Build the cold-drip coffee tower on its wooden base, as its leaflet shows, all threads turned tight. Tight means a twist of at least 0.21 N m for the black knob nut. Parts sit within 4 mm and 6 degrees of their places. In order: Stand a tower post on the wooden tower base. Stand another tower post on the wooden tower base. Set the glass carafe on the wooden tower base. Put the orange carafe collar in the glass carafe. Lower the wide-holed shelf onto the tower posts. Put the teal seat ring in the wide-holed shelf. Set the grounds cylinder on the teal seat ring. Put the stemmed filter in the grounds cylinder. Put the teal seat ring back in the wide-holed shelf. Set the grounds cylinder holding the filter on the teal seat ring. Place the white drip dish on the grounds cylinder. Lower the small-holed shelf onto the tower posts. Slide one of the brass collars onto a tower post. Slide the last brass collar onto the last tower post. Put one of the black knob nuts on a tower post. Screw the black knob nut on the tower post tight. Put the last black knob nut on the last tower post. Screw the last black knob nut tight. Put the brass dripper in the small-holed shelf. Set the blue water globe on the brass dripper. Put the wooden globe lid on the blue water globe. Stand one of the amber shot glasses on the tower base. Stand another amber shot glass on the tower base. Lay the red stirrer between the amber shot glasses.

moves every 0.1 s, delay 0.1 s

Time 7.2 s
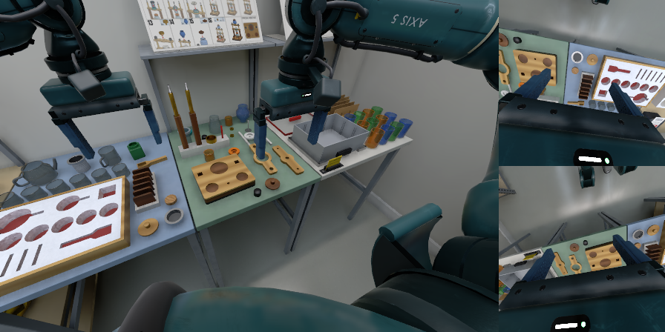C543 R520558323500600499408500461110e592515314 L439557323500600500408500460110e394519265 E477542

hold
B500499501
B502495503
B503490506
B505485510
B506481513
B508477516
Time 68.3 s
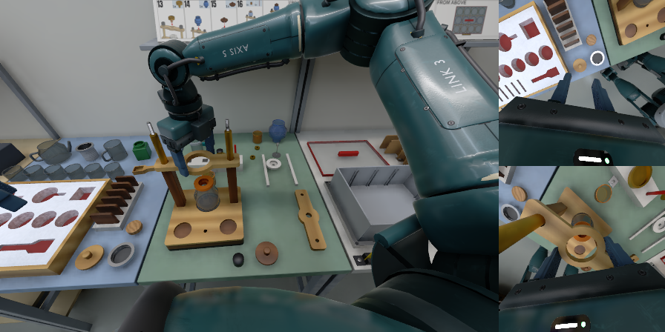C543 R470577333501600498554501584090e542507324 L399565298511598517585500447040e370524219 E477542

hold
R500499500
R500494500
R500486501
R501476501
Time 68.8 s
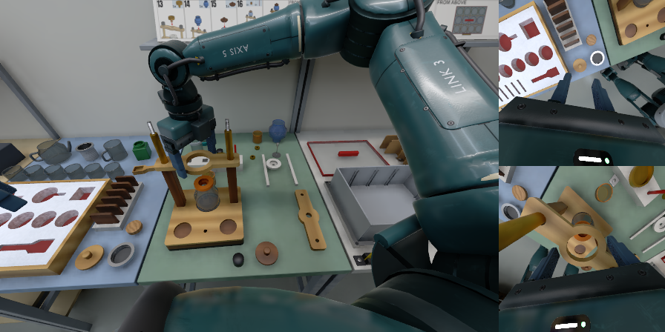C543 R470574334501600498554501584090e542506324 L399565298511598517585500447040e370524219 E477542

R502468500e503485492
R505459500
R510454501
R519457502
R528466503
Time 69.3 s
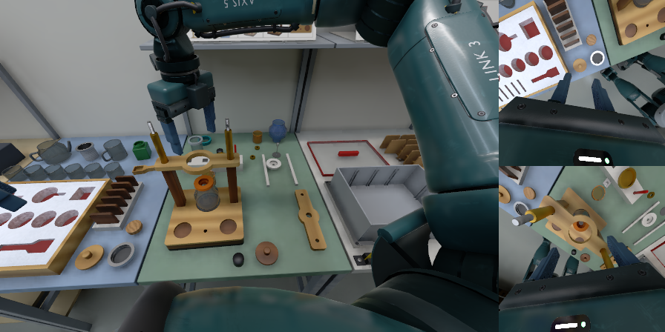C543 R473555334501600498554501584090e547498320 L399565298511598517585500447040e370524219 E477542

R538481503
R546495504
R550504506e547504496
R551508509
R548512514
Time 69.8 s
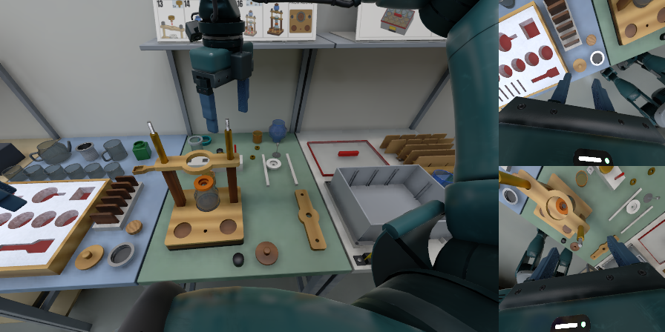C543 R496549336500600499554501584090e570499317 L399565298511598517585500447040e370524219 E477542

R544516519
R538517521500500499500
R533518520
R524522514e517512497
R515526508
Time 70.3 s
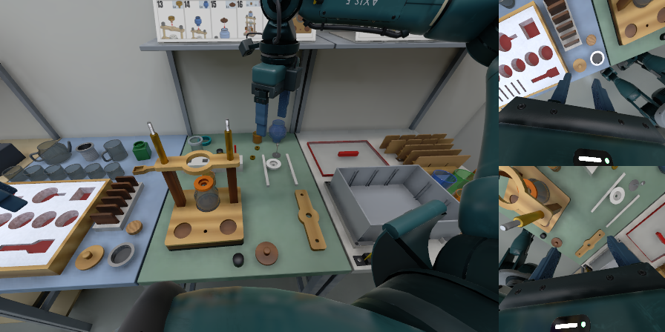C543 R517558346500600498554501584090e585508316 L399565298511598517585500447040e370524219 E477542

R507522504
R503516501
R501508500
hold
hold
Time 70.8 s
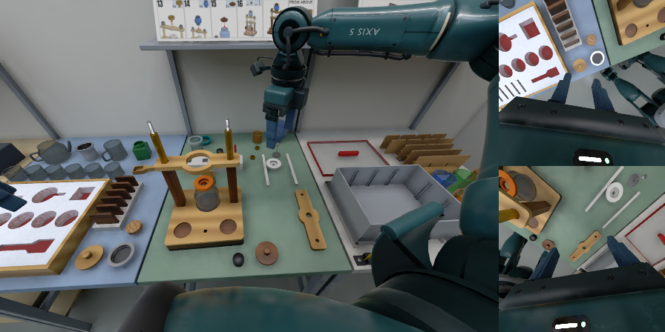C543 R520567347501600499554501584090e587511316 L399565298511598517585500447040e370524219 E477542

B500500501
B503498509
B508496525
B514493542
B519491555
B522489563
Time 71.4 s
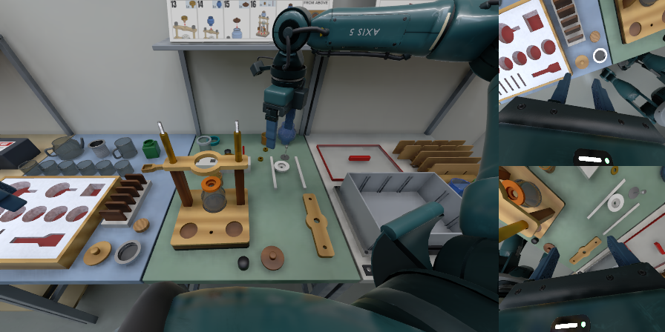C542 R520567347501600499554501584090e585511320 L399565298511598517585500447040e370524217 E477542

B523489566
B521490563
B518491554
B514493541
B508496525
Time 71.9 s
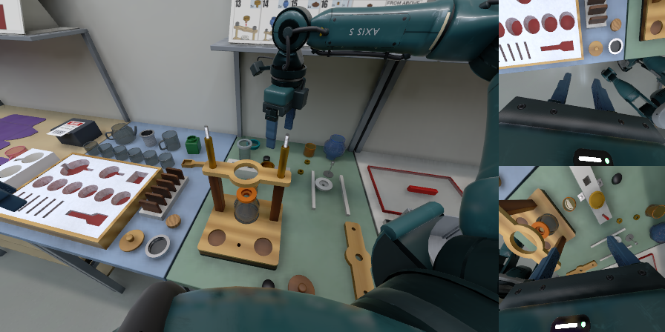C543 R520567347501600498554501584090e586511318 L400565298511598517585500447040e370524218 E477542

hold
R500500499
hold
hold
hold
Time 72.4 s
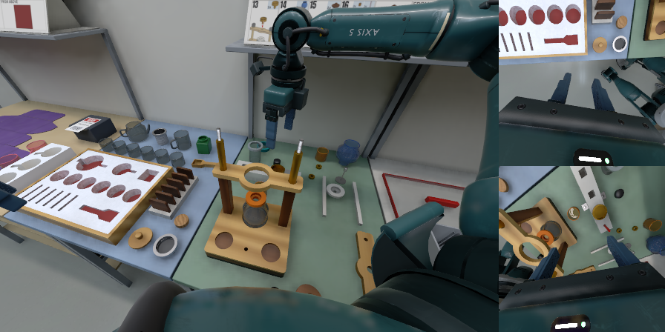C543 R520567347501600499554501584090e587511316 L399565298511598517585500447040e370524219 E477542

hold
R502500503501500501487
R504503507502501501500
R507512515505502502500
R511523522508503504500
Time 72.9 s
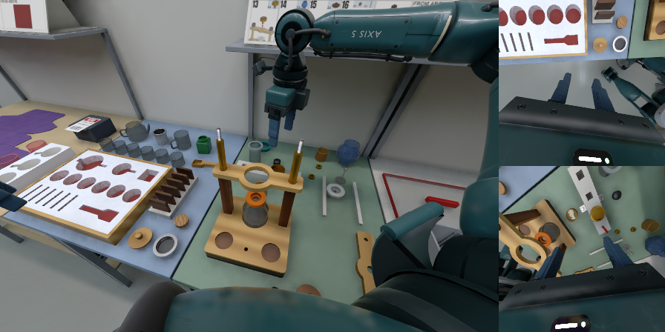C543 R521569350499600502555499583077e589513316 L399565298511598517585500447040e370524219 E477542

R515533527511503505500
R516539531513503506500
R516541532513503506500
R515541533511503506500
R514539536508503506500
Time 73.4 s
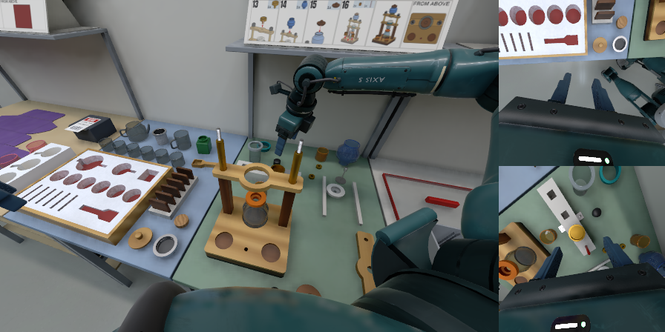C543 R529589367490597523561488578077e597524314 L399565298511598517585500447040e370524219 E477542

R512536540505503507500
R508531544504503507500
R504525547503503506500
R498517551502502506500
R491511553500502506500
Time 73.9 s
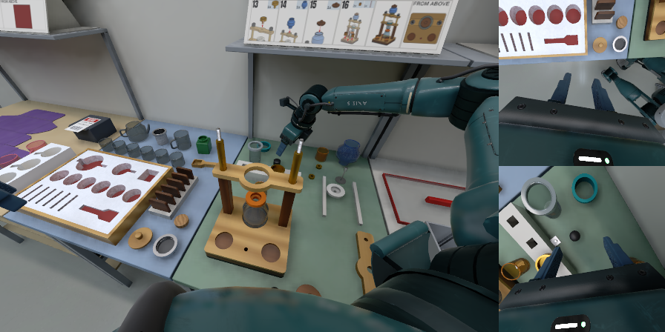C543 R533605393479593529567492574077e591532320 L399565298510598517585500447040e370524219 E477542

R480509550499503506500
R470509544499503506500
R464510533500502505500
R463510523500501504500
R472510514500501503500
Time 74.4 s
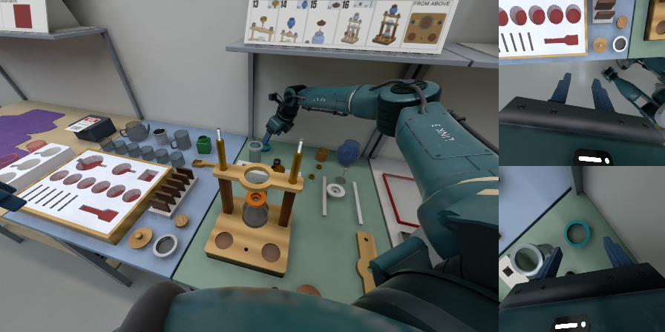C543 R519610411473592528570499572077e567542331 L399565298510598517585500447040e370524219 E477542

R484510507500501502500
R493506503
R497502501
hold
R500501500
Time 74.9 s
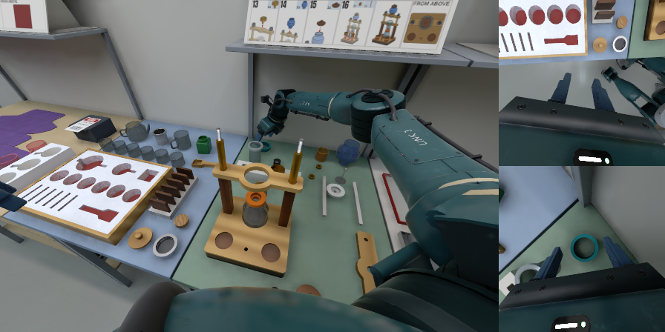C543 R515613413471591529570500571077e561545332 L399565298511598517585500447040e370524219 E477542

hold
hold
hold
R501503499
R502507499499501500500
R502513499
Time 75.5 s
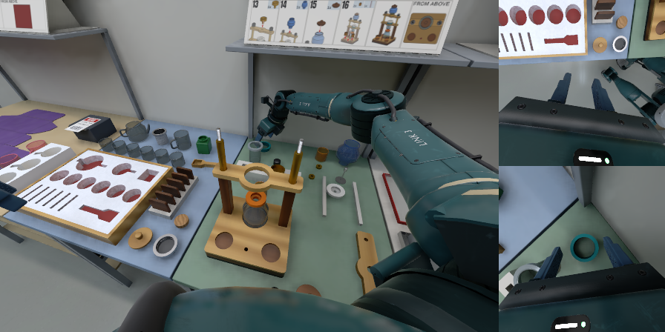C543 R515616413471592528571501570077e561546332 L399565298511598517585500447040e370524219 E477542

R501516499
R501514500
R500509500500500501500
R499504500
hold
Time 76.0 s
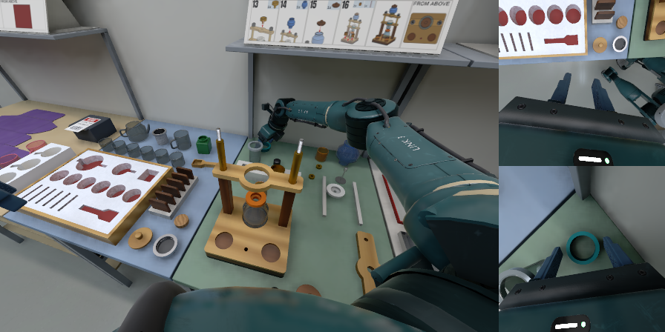C543 R515621413471591528571501570077e560549332 L399565298511598517585500447040e370524219 E477542

hold
R500500500500500500473
hold
hold
hold
hold
